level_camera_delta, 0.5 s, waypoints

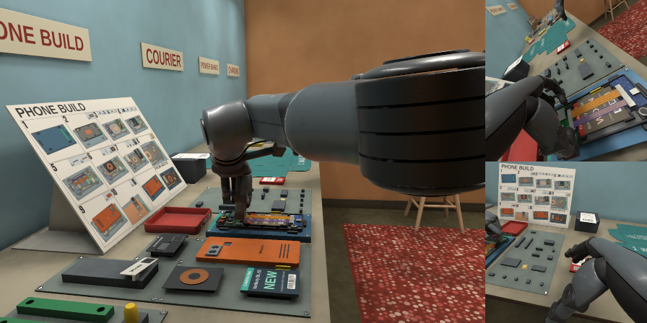R 198 173 941, -18 85 -50, -94 0 33, 96, tips 17 -13 122, 29 106 123, 6 107 125, -18 107 121. L -9 251 669, 1 100 3, -2 3 -100, 26, tips 18 -17 108, 27 -75 109, 6 -44 75, -13 -40 67. Base. Camera 1083, -1 21 98, 100 3 0

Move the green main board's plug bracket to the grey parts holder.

R500500500502500500500t500500500i500500500m500500500r500500500 L499511500t500500500i500500500m500500499r500500500 B500500500
